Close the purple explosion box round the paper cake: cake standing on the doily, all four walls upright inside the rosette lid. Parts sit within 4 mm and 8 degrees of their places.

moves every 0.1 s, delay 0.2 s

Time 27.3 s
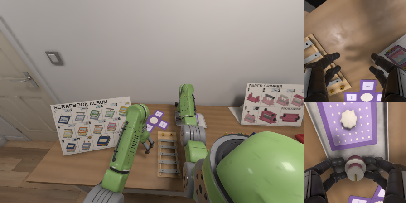C540 R554660396500600500470500404039t518470631i518526630m482526630r482474631e545609320 L486646330500600500415500553076t518546647i518454647m482454646r482546646e464610260

Ri500500501m500495500r500501500
Rt500505500i500501500m500495500
Rt500499500i500499500m500499500r500501500
Rt500501499i500495498m500496498r500505498
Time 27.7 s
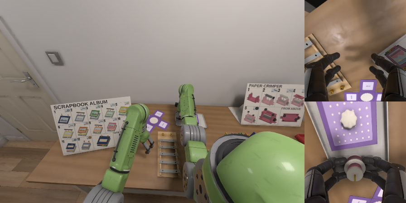C540 R554660396500600500470500404031t518475631i518523631m482521631r482477631e545609320 L486646330500600500415500553076t518546647i518454647m482454646r482546646e464610260

R500495499t500503498i500491497m500493497r500509497
R499489499t500505498i500490496m500491496r500510496
R497481498500498500500m500492496
R492477497500494500500i500491496
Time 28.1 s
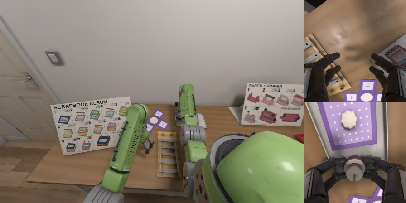C540 R554659396500600500470500405031t518475631i518522631m482520631r482477631e545609320 L486646330500600500415500553076t518546647i518454647m482454646r482546646e464610260

R485476497500489500500
R478478496500484500500
R471483495500478500500
R466490495500475500500
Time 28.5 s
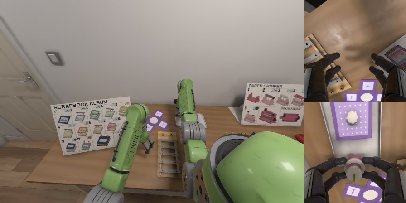C540 R549650395500600500482500402030t519475631i518522631m482520630r482477631e544604320 L486646330500600500415500553076t518546647i518454647m482454646r482546646e464610260

R465494495500473500500
R465497494500473500500
R465499494500473500500
R465499494500474500500
